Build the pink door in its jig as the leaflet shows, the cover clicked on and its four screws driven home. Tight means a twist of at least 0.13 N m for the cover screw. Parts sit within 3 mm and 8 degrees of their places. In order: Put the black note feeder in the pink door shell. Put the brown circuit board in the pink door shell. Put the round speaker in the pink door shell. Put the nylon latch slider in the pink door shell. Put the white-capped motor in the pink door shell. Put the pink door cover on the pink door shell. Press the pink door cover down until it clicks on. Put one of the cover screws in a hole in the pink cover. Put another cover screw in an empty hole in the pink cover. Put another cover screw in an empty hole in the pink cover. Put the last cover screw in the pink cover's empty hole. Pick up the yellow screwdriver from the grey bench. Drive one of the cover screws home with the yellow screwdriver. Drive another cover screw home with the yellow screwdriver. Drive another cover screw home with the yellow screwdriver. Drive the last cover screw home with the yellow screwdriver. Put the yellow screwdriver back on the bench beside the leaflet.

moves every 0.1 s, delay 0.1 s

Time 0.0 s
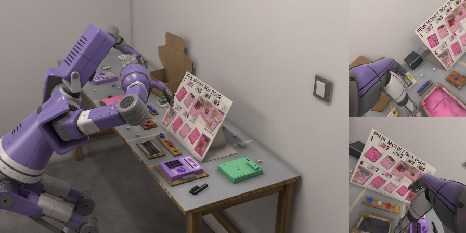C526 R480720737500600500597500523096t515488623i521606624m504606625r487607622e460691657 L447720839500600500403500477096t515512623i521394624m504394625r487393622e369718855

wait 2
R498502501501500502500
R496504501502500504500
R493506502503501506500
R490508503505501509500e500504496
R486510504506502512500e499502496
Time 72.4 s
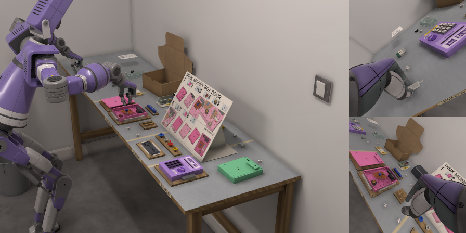C526 R442737779500600500563500578006t515531624i515562625m507543574r490540566e380689703 L343776990500600500413500451001t515465625i516441626m506457574r490460566e277690934

Lt500498499i500502499
L500501500t500494498i501507498m500500498r500500499
Li501507497m500500497r500500497
Lt500492498i501507498m500500497
Lt501492498m500500497r500500497
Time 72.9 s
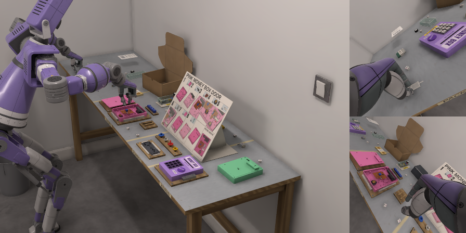C526 R442737779500600500563500578006t515531624i515562625m507543574r490540566e380689703 L343776990500600500413500451000t515464625i516443625m506456572r490460563e277689934

Lt501493498m500500497r500500497
Lm500500497
Lm500500497r500499497
hold
Lt501493498m500500497
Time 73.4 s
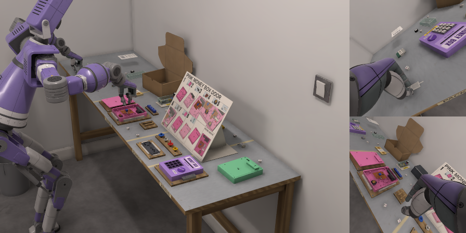C526 R442737779500600500563500578006t515531624i515562625m507543574r490540566e380689703 L343776990500600500413500451000t515464625i516443626m506456567r490459559e277689934

hold
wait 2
L500487500
L500472500
L500457500
L500450500
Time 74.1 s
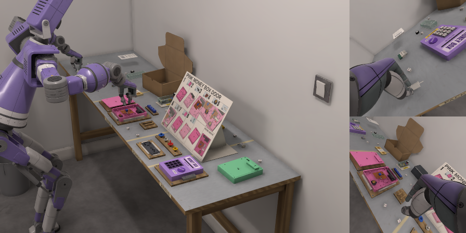C526 R442737779500600500563500578006t515531624i515562625m507543574r490540566e380689703 L343769990500600500413500451000t515464625i516443626m506456565r490459559e275684933

L500456500
L500471500
L500484500
hold
hold
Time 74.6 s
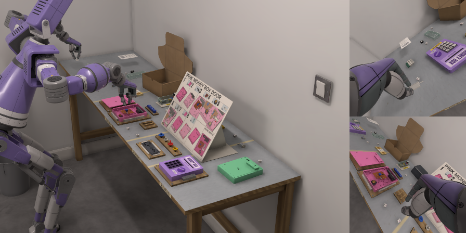C526 R442737779500600500563500578006t515531624i515562625m507543574r490540566e380689703 L343752989500600500413500451000t515464625i516443626m506456565r490459559e272678930

hold
B504498500
B514493500
B528485500
B541479500
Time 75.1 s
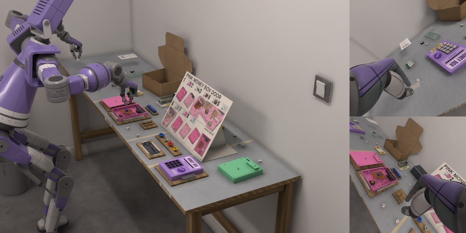C526 R445737779500600500563500578006t515531624i515562625m507543574r490540566e382689703 L346752989501600500413501451000t515464625i516443626m506456565r490459559e275678930

B548475500
B547475500
B538480500
B527486500
B512494500
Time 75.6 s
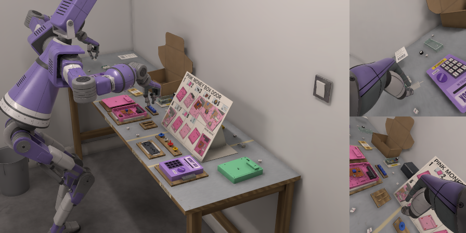C526 R472738778499600500563500578006t515531624i515562625m507543574r490540566e407689702 L373752989500600500413500451000t515464625i516443626m506456565r490459559e300678930

hold
hold
hold
Lt502493498r500499499
hold
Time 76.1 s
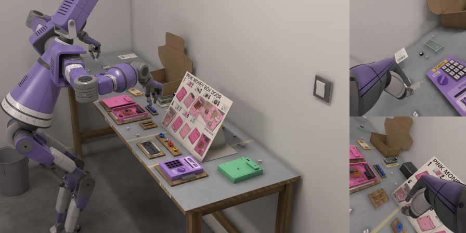C526 R473737778500600500563500578006t515531624i515562625m507543574r490540566e411689702 L374752989500600500413500451000t515464625i516443626m506456565r490458559e303678930

hold
hold
L504501488500504500500
L510502475500509500500
L515503461500514500500
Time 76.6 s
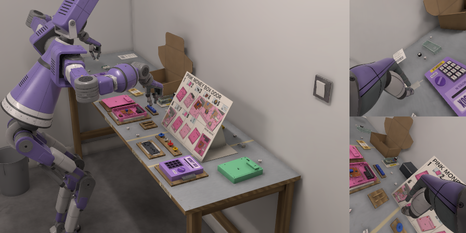C526 R473737778500600500563500578006t515531624i515562625m507543574r490540566e411689702 L376753984500600500410500457000t516464625i516443626m506456565r490458558e303677929

L517504451500517500500
L519504446500519500500
L521504444499520500500
L521504446499520500500
L521505445499520500500
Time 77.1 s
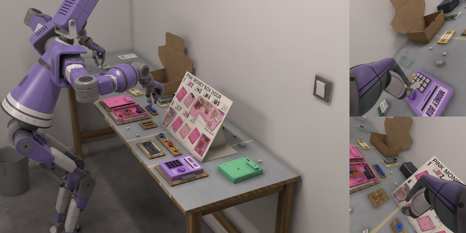C526 R473737778500600500563500578006t515531624i515562625m507543574r490540566e411689702 L386755956500600500401500489000t516464625i516443626m506456565r490458558e301675928

L521505444500520500500
L520504444500519500500
L521503444499519500500
L521504445499520500500
L521504445499520500500
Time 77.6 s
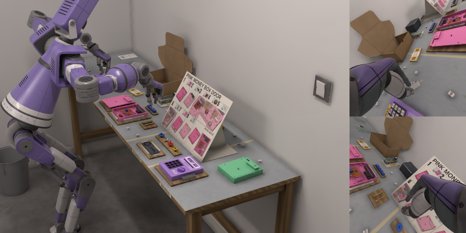C526 R473737778500600500563500578006t515531624i515562625m507543574r490540566e411689702 L397757927500600500403500525000t516464625i516443626m506456565r490458558e306681931

L520503445499520500500
L520503445500519499500
L521504445500519499500
L521504444499520500500
L521503446499519500500e543551502
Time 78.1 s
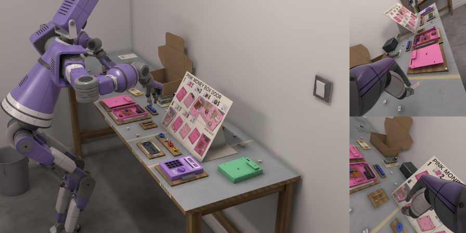C526 R473737778500600500563500578006t515531624i515562625m507543574r490540566e411689702 L407759900500600500416500555000t516464625i516443626m506456565r490458558e316698936

L521503446500519500500e549547498
L521503446500519500500e554543493
L520504445500520500500e557539488
L520504445500519500500
L520504444500519500500
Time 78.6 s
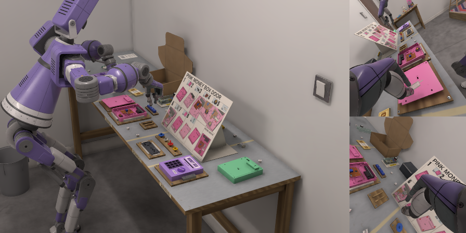C526 R473737778500600500563500578006t515531624i515562625m507543574r490540566e411689702 L419761868500600500444500583000t516464625i516443626m506456565r490458558e349726932

L521504445500520499500
L521505445499520499500
L521505444499520500500t500493498
L520505444500519500500
L520505445500519499500
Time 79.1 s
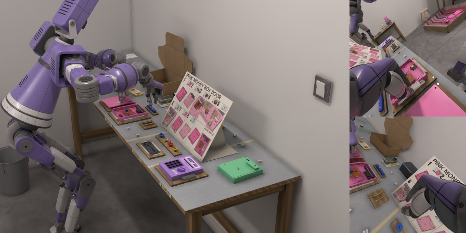C526 R473737778500600500563500578006t515531624i515562625m507543574r490540566e411689702 L430764839499600500477500597000t516464625i516443626m506456565r490458558e379735915

L519505446500519499500
L518504451500517500500
L514503461499513500500
L510502473499509500500
L505501488500505499500
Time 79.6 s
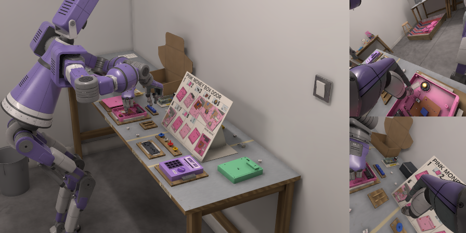C526 R473737778500600500563500578006t515531624i515562625m507543574r490540566e411689702 L437766817499600500503500600000t516464625i516443626m506456565r490458558e395735897

hold
L500500500
hold
hold
L500500500500505500500
L500500500500512500500
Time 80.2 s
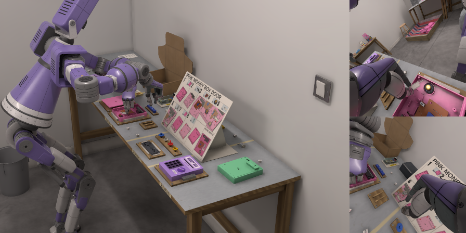C526 R473737778500600500563500578006t515531624i515562625m507543574r490540566e411689702 L438766815500600500509500600000t516464625i516443626m506456565r490458558e398735893

L500500500500519500500
L500501500500523500500
L500501500500527500500
L500501500500528501500
L501500500500528501500e517483483
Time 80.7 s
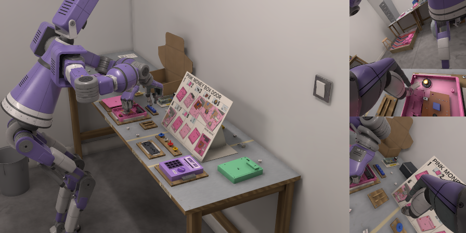C526 R473737778500600500563500578006t515531624i515562625m507543574r490540566e411689702 L438766815500600500550500587000t516464625i516443626m506456565r490458558e404730886

L501500499500528500500e518476486
L500500500500527499500e519472486
L500500500500526500500e516473485
L500501500500523500500e513477485
L501502499500517500500e510483486
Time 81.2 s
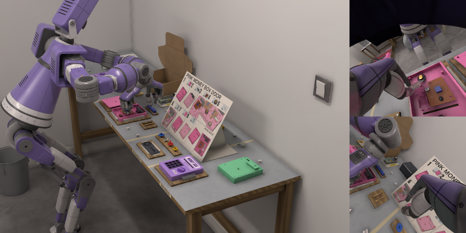C526 R473737778500600500563500578006t515531624i515562625m507543574r490540566e411689702 L438766815500600499584500554000t516464625i516443626m506456565r490458558e413718879

L500507500501510500500e506489491
L500511501e502496496
L500509500500501500500
hold
hold
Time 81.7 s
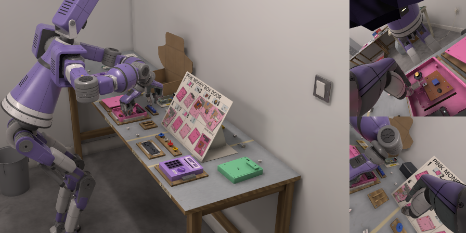C526 R473737778500600500563500578006t515531624i515562625m507543574r490540566e411689702 L438770815500600500589500546000t516464625i516443626m506456565r490458558e414715876

hold
L500501501
L500503501
L501504500
L501505500
L500505500
